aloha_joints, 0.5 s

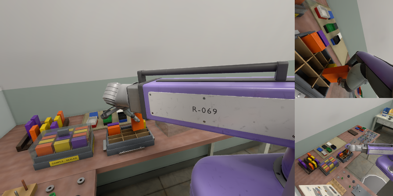R joints -54 85 31 -51 -71 41, 497 363 134, 22 -46 -86, 96 27 10, 4, tips 14 29 122, 16 62 122, 7 32 72, -8 29 66, -17 31 59. Torso joints 697. Base. Camera -107 292 441, 95 2 -33, 0 -100 -5
[-0.943, 1.485, 0.031, -0.882, -1.240, 0.710, 0.04, 0.014, 0.029, 0.122, 0.016, 0.062, 0.122, 0.007, 0.032, 0.072, -0.008, 0.029, 0.066, -0.017, 0.031, 0.059, 0.697, 0.000, 0.000, 0.000]

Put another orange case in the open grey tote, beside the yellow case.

[-1.042, 1.452, 0.071, -0.991, -1.357, 0.929, 0.00, 0.015, 0.039, 0.119, 0.017, 0.053, 0.120, 0.007, 0.033, 0.073, -0.009, 0.029, 0.065, -0.016, 0.031, 0.060, 0.697, 0.000, 0.000, 0.000]
